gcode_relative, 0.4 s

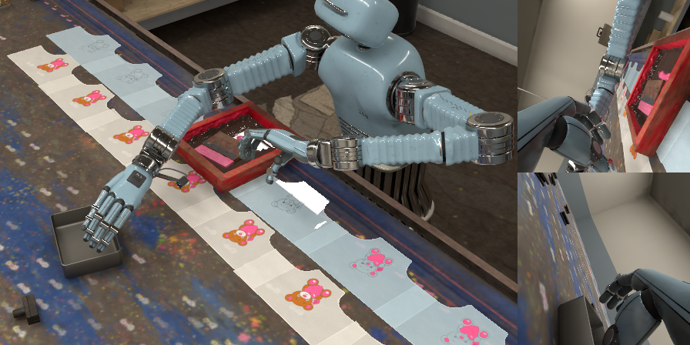R 894 -13 58, 57 -17 -80, 67 66 34, 108, tips 17 26 126, 25 151 128, 7 152 127, -11 152 122, -28 154 105. L 533 77 125, 50 -23 -83, 0 96 -27, 63, tips 16 -49 128, 25 -129 127, 7 -129 127, -12 -130 122, -27 -133 106. Camera 1348 1129 1139, -48 -63 -61, -79 62 -1

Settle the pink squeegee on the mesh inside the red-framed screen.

T1 G91 G1 X36.9 Y-18.0 Z0.1 A-1.7 B-1.6 C-5.1 S108.0
T2 G91 G1 X0.1 Y-0.4 Z0.0 A0.0 B0.0 C0.0 S64.1
